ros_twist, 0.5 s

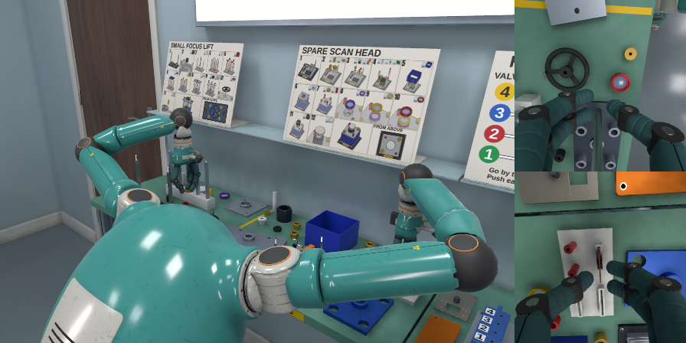R 486 -351 95, 1 0 -100, -100 2 -1, 14, tips 0 -16 146, 12 15 147, -12 15 146. L 373 354 156, 0 -1 -100, -100 2 0, 14, tips 0 16 146, 12 -15 147, -12 -15 147. Base. Camera -410 -595 651, 73 59 -34, 63 -77 0

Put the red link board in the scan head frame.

right_twist: {linear: {x: 0.000, y: 0.002, z: -0.033}, angular: {x: 0.00, y: 0.00, z: 0.00}}
right_gripper: {position: 0.013}
right_thumb: {thumb_x: 0.000, thumb_y: 0.000, thumb_z: 0.000}
right_index: {index_x: 0.000, index_y: 0.000, index_z: 0.000}
right_middle: {middle_x: 0.000, middle_y: 0.000, middle_z: 0.000}
left_twist: {linear: {x: 0.000, y: 0.000, z: 0.000}, angular: {x: 0.00, y: 0.00, z: 0.00}}
left_gripper: {position: 0.013}
left_thumb: {thumb_x: 0.000, thumb_y: 0.000, thumb_z: 0.000}
left_index: {index_x: 0.000, index_y: 0.000, index_z: 0.000}
left_middle: {middle_x: 0.000, middle_y: 0.000, middle_z: 0.000}
cmd_vel: {linear: {x: 0.000, y: 0.000}, angular: {z: 0.000}}
